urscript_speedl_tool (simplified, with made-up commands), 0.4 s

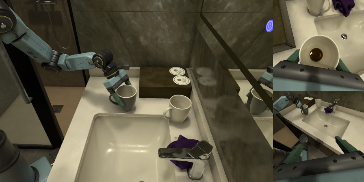R -439 337 156, 64 62 45, 66 -14 -74, 110. L -43 557 648, 49 82 -30, -51 -1 -86, 88. Camera 622, 0 62 78, 100 0 0

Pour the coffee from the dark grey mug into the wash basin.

right: speedl(in_tool([0.000, 0.000, 0.000, 0.00, 0.00, 0.00]), a=5)
right: rq_move(0)
left: speedl(in_tool([0.052, 0.046, -0.039, -0.10, -0.03, -0.08]), a=5)
left: rq_move(73)
